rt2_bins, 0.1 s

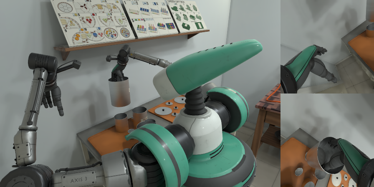R 634 -64 346, -13 0 -99, 99 4 -13, 88, tips 10 9 127, 21 113 121, 3 111 127, -13 105 119, -19 34 62. L 446 342 394, 0 0 -100, -100 0 0, 96, tips 15 12 123, 21 -106 124, 4 -106 125, -13 -107 122, -28 -104 102. Base. Camera -222 442 664, 73 -57 -37, -64 -77 -7

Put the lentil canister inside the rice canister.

0 129 110 134 128 128 123 0 128 128 128 128 128 128 128 128 128 128 128 128 128 128 128 128 128 128 128 128 128 0 128 128 128 128 128 128 128 128 128 128 128 128 128 128 128 128 128 128
